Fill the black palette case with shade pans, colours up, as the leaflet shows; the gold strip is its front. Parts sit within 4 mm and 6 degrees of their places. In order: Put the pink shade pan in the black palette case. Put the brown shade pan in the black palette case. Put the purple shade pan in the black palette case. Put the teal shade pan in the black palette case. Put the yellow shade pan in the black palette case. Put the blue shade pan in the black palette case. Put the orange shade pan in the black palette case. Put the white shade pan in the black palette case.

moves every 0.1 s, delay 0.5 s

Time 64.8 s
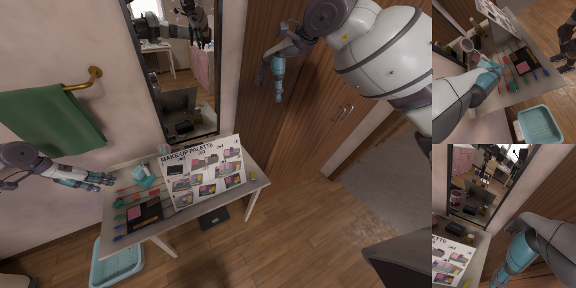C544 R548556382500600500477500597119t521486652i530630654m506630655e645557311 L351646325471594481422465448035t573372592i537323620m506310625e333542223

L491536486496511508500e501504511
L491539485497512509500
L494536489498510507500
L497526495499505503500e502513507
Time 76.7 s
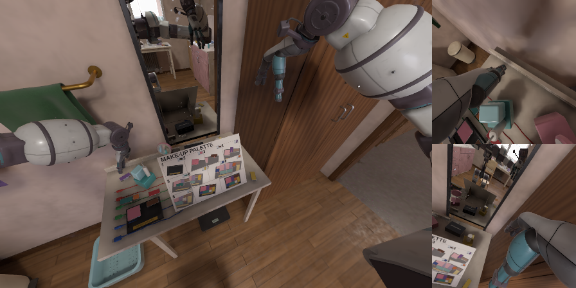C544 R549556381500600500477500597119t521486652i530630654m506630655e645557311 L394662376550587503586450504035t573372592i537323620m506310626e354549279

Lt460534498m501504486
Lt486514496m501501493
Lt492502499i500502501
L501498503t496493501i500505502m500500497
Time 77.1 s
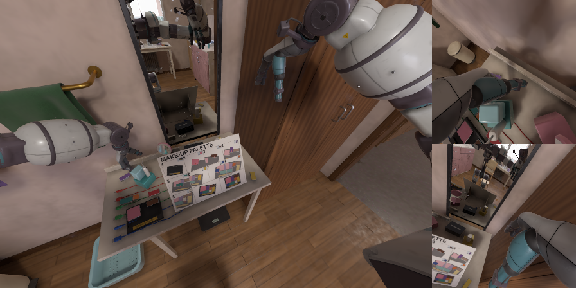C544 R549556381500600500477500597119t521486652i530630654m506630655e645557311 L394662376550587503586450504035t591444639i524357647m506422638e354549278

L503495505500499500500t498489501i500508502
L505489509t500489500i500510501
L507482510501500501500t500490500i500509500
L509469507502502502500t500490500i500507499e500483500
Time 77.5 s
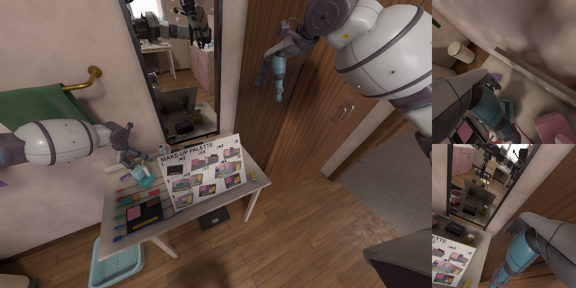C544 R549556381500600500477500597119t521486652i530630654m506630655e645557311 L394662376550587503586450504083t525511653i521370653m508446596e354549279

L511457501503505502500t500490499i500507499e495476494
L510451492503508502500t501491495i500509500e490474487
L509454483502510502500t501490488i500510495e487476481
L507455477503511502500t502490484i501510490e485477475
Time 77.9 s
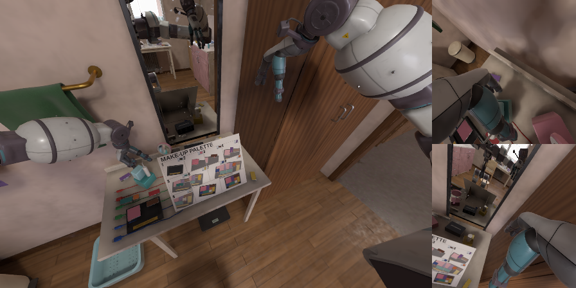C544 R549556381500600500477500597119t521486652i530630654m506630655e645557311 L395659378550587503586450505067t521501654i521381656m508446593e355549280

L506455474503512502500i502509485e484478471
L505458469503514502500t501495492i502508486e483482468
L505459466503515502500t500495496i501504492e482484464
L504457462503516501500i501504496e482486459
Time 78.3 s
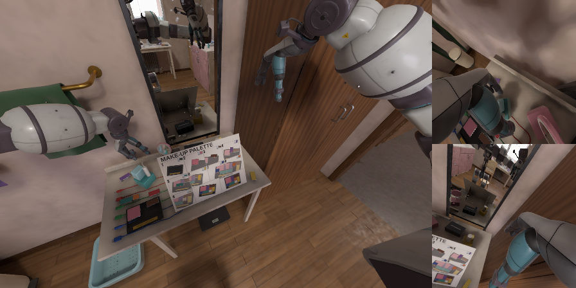C544 R549556381500600500477500597119t521486652i530630654m506630655e645557311 L399643378547588503588453497049t522488652i522392655m508446593e353540277

L503456458504517501500t500501500i500500501m500500499e481489452
L501458453505518501500t500498500i500503501m500500497e481494445
L500461449506519501500t500501499i500501499m500501500e481500438
L497466446508520501500t500501501i500500499m500500501e483507430
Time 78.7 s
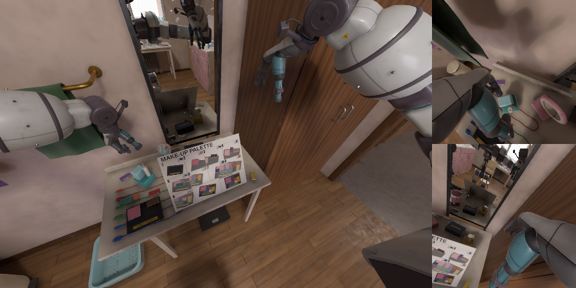C544 R549556382500600500477500597119t521486652i530630654m506630655e645557311 L401625367544590500588457480031t524477636i524406639m508446593e346531266

L494477443509521500500t501494498i501506497m500500499e485518421
L488493447510519499500t500499500i500501500m500500501e489525415
L482508453512517498500i500499500m500500501
L476525466513513498500
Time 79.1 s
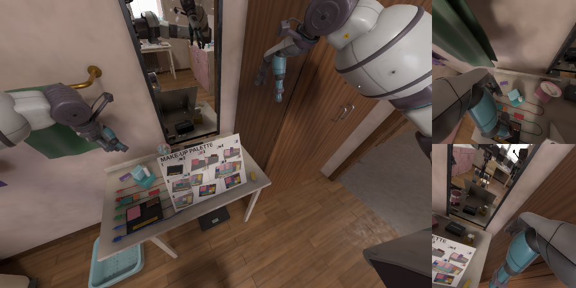C544 R549556381500600499477501597119t521486652i530630654m506630655e645557310 L403607349541591496581462456027t524474634i524409637m508445592e338526245

L469540484513508497500t500501500
L465550503512503497500
L464551518510499498500
L465549528509495499500
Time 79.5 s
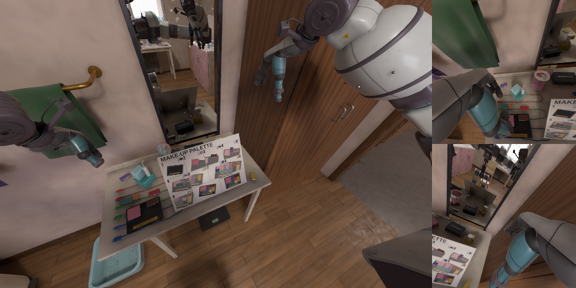C544 R549556382500600500477500597119t521486652i530630654m506630655e645557311 L400597327538593498566471430021t524471633i525413634m508446592e332532213

L467546534508494500500
L469544536507493501500
L471542537506493501500e496496543
L474542536506493501500e497496545
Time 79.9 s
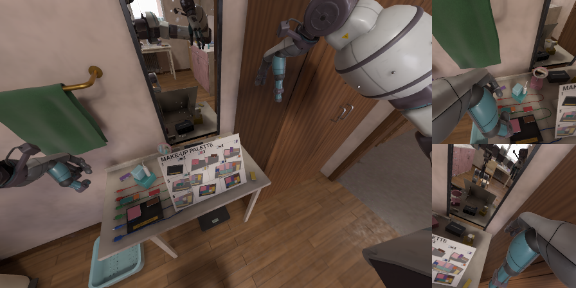C544 R549556382500600500477500597119t521486652i530630654m506630655e645557311 L389611320541591509555484418025t524473633i525410635m508446593e334544188

L476540536505493501500e499501546
L480541534504493501500
L482541533503494501500
L484546531503495501500
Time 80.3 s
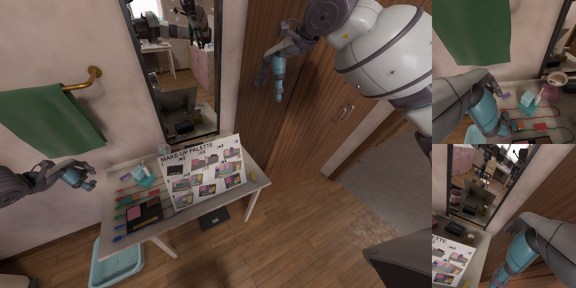C544 R549556381500600500477500597119t521486652i530630654m506630655e645557311 L375630333540589521560492420025t524473633i525410635m508446593e333544196

L486552530503496501500e508526544
L491553525502497500500e509528539
L496546518e509527530
L499537510
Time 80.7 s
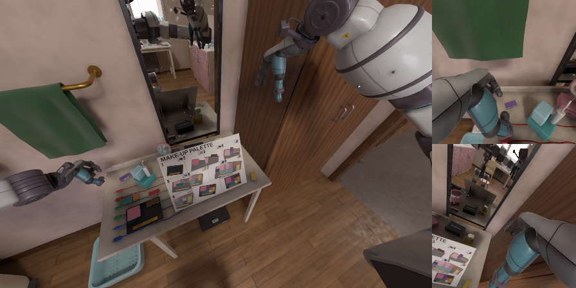C544 R549556381500600500477500597119t521486652i530630654m506630655e645557311 L365646348537588531567498426025t524473633i525410635m508446593e332544215

L500524505
L501515501500500500500
hold
hold
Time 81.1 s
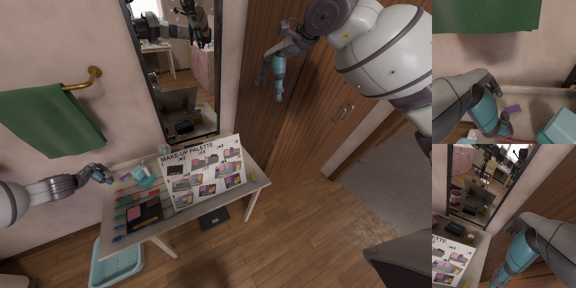C544 R549556381500600500477500597119t521486652i530630654m506630655e645557311 L359666361536587535570500429025t524473633i525410635m508446593e335553233

hold
hold
L501505506
L503510511
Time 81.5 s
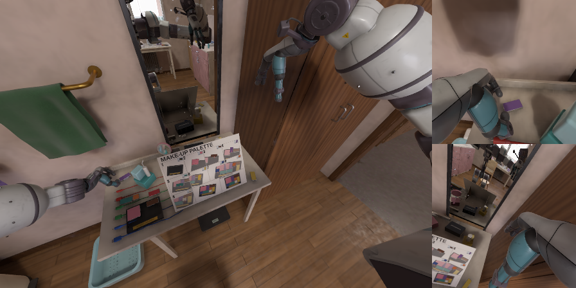C544 R549556381500600500477500597119t521486652i530630654m506630655e645557311 L359678363536587535570500429025t524473633i525410635m508446593e337560238

L505515514
L504516514
L505516512
L505513508e506510512
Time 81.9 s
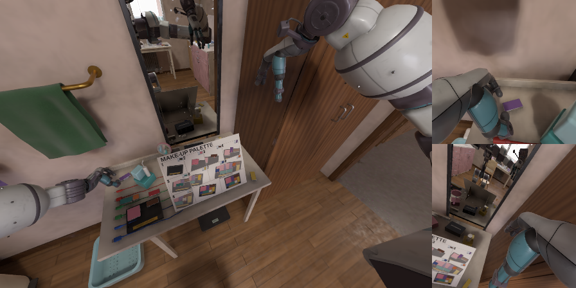C544 R549556381500600500477500597119t521486652i530630654m506630655e645557311 L359678363536587535570500429025t524473633i525410635m508446593e337561238

L504510505e505507509
L503507503
L502504502
hold
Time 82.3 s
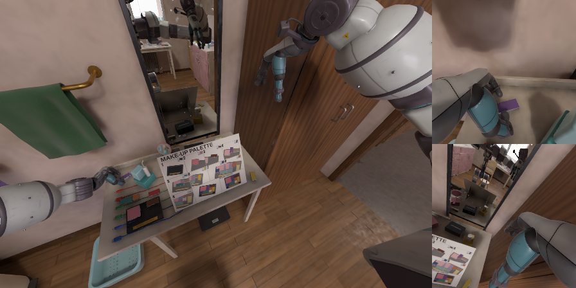C544 R549556381500600500477500597119t521486652i530630654m506630655e645557311 L361685369536587535570499429025t524473633i525410635m508446593e340565244

hold
L500498500t500498500i500502500
L500494500t500495500i500505500
L500494500
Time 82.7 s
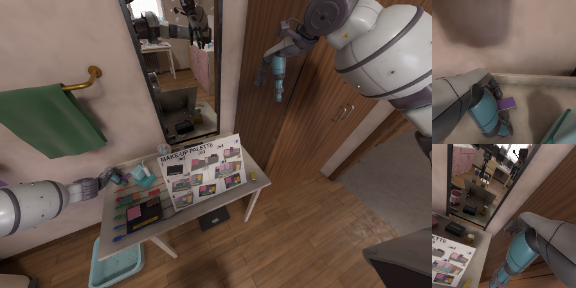C544 R549556382500600500477500597119t521486652i530630654m506630655e645557311 L363688372536587535570500429025t524473633i525410635m508446593e342569248

Li500505500
Lt500498500i500505500
Li500505500
Lt500498500i500505500
Lt500497500i500505500
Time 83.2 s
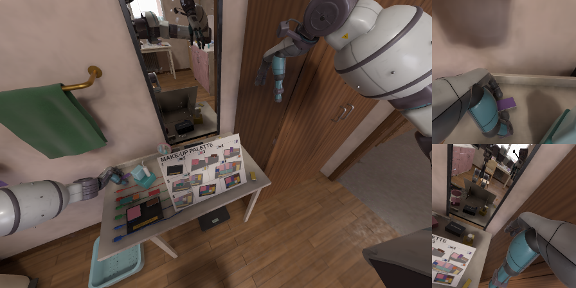C544 R549556382500600500477500597119t521486652i530630654m506630655e645557311 L363688371535587535570500429022t524471633i525412635m508446593e342568248

Lt500496500i500505500
Lt500499500i500502500
Lt501498498i501503498m500500499
Lt501494497i501507497m500501496
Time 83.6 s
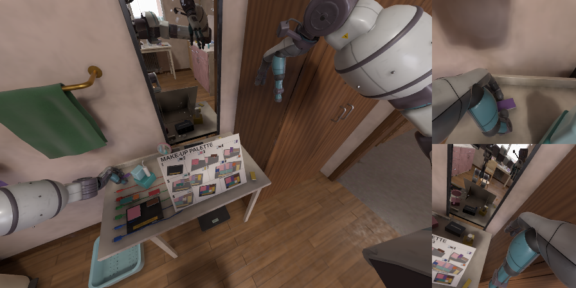C544 R549556382500600500477500597119t521486652i530630654m506630655e645557311 L363687371536587535570500429015t524467634i526419635m508446593e341568248

Lt501491496i502509496
Lm500500496
Lt500489496i502511495m500500496
Lm500500496
Lm500500496
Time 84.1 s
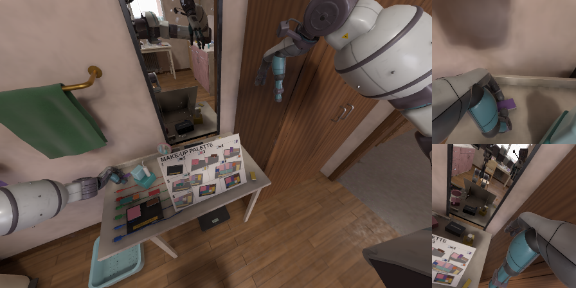C544 R549556382500600500477500597119t521486652i530630654m506630655e645557311 L363687371536587535570500429011t524466634i526422636m508446593e341568248

hold
L500499500m500500496
L500494499
L500486497500501500500m500499497
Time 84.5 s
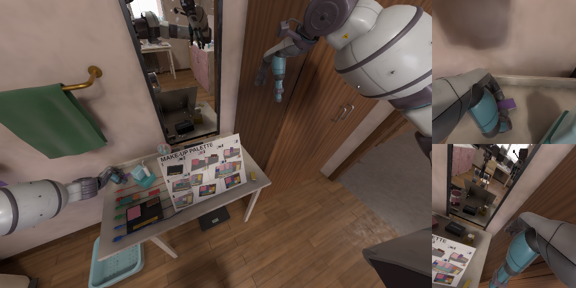C544 R549556382500600500477500597119t521486652i530630654m506630655e645557311 L363687371536587535570500429011t524465634i527422636m508446587e341568248

L500475491501506500500
L500467481501512501500t502489495m500499498
L501463467501521501500e485465467
L505464456502530501500e486461464
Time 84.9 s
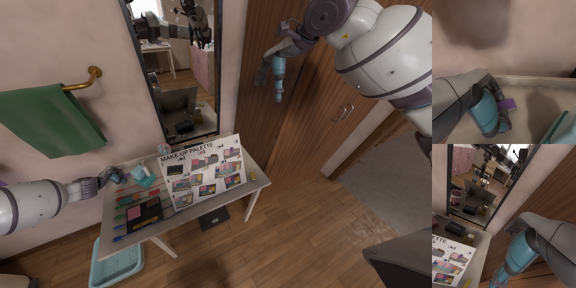C544 R549556382500600500477500597119t521486652i530630654m506630655e645557311 L363687371536587535570500429011t524466634i527422636m508446583e341567248

L509472451503536500500
L514479453503539499500
L520487457502540499500e498483491
L526491462502540499500e499499492
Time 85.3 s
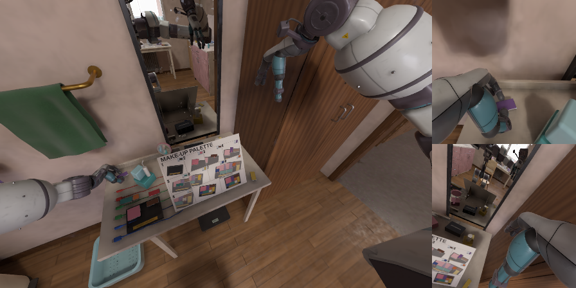C544 R549556381500600500477500597119t521486652i530630654m506630655e645557310 L363677367537587533564501424011t524466634i527422636m508445580e338561241

L530498466501540499500e500512498
L533503469501539498500e502517508
L539506476501539497500e505516523
L544508482502539497500e509513538
